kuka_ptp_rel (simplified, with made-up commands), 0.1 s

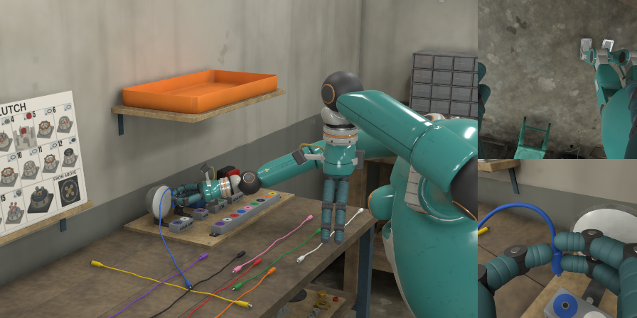R joints 73 57 -69 68 -53 -11 -133, 779 -256 116, 93 32 -19, 33 -94 0, 3, tips 0 -12 130, 12 6 131, -12 10 132. L joints 113 126 -60 134 -50 107 -48, 233 371 325, 0 0 -100, 0 -100 0, 126, tips 0 75 145, 12 -74 147, -12 -74 147. Torso joints 446. Base. Camera 121 1524 752, 24 -93 -26, -97 -25 0

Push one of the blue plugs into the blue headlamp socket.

R: PTP_REL {A1 -1.05, A2 -0.19, A3 1.12, A4 -0.10, A5 -1.52, A6 0.18, A7 0.36}
R: GRIP(0.0)
L: PTP_REL {A1 -0.01, A2 0.03, A3 -0.05, A4 -0.03, A5 -0.04, A6 -0.01, A7 -0.08}
